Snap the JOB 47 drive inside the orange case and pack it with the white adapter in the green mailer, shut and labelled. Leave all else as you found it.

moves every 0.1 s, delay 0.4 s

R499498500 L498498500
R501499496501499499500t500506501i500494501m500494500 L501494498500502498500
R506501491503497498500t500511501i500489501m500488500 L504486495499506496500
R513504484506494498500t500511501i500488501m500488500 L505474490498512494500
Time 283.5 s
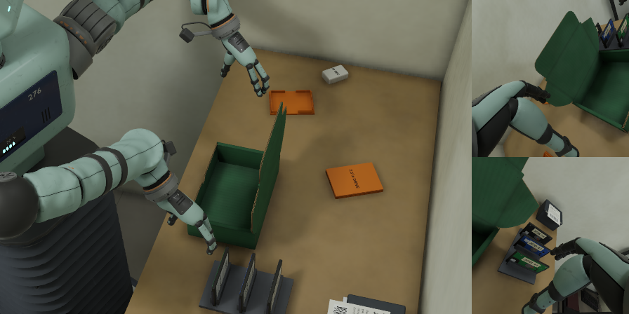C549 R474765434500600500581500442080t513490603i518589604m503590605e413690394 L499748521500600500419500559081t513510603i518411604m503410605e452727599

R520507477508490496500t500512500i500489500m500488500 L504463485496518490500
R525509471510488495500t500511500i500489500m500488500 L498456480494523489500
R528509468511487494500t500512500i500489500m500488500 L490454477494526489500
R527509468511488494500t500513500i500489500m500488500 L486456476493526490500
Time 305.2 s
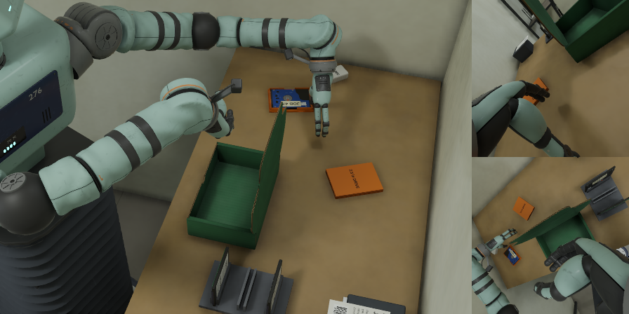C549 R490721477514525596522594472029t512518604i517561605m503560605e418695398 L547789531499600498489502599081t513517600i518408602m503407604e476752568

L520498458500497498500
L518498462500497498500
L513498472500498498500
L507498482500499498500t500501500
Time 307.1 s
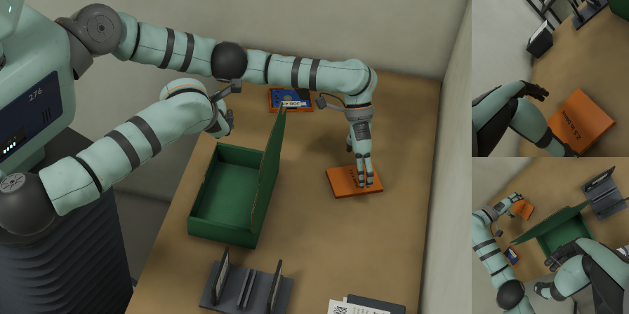C549 R490721477514525596522594473029t512518604i517561605m503560605e418695399 L564789497504600499481502598081t513515601i518406602m503406603e490748539

L498514500
L497510500
L497504500
hold
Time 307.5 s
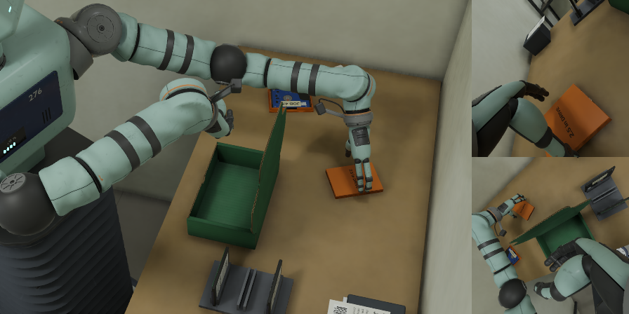C549 R490721477514525596522594473029t512518604i517561605m503560605e418695399 L564796497504600498480502598081t513515601i518406602m503406603e489750537

hold
Lt500497502i500504502m500503502
Lt500495503i500506503m500505503
Lm500505502
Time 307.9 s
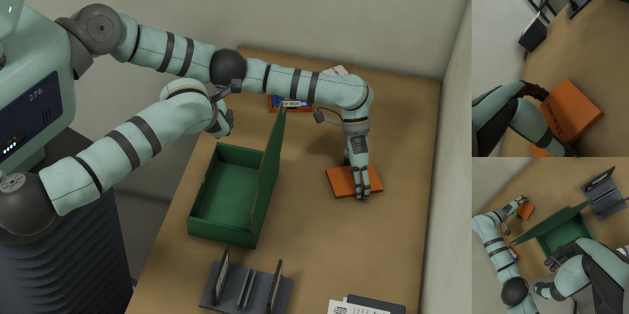C549 R490721477514525596522594473029t512518604i517561605m503560605e418695399 L564801498504600499480502598081t513515601i518406602m503406603e489750536

Lt500494502i500505502m500506501
Lt500495502i500504501m500506500
Li500505501m500505500
Lt500501500i500499500m500505500
Li500499500m500506501
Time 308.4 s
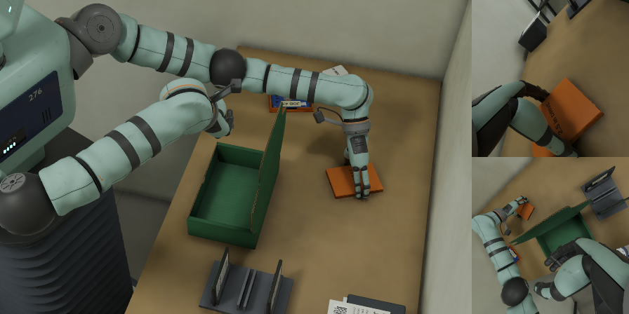C549 R490721477514525596522594473029t512518604i517561605m503560605e418695399 L564801497504600499480502598081t513511603i518411604m503410605e489750536

Lm500501501
Lt500494502i500506502m500501501
Lt500492502m500501500
Lt500493502i500505501
hold
